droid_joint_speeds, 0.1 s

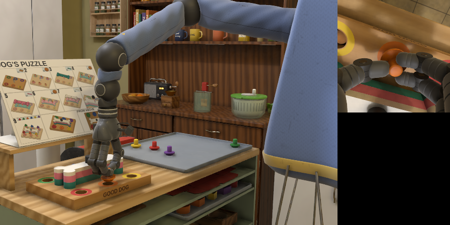R joints 102 -1 -113 98 -66 9 86, 650 205 947, 0 0 -100, -22 98 0, 7, tips 0 -17 158, 15 12 160, -15 13 160. Torso joints 767. Base. Camera -244 1116 1338, 58 -80 -15, -81 -59 1

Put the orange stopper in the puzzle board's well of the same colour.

[-0.10, 0.19, 0.02, 0.16, 0.21, -0.25, -0.02, 1.00, 0.000, 0.000, 0.000, 0.000, 0.000, 0.000, 0.000, 0.000, 0.000, -0.001, 0.000, 0.000, 0.00]
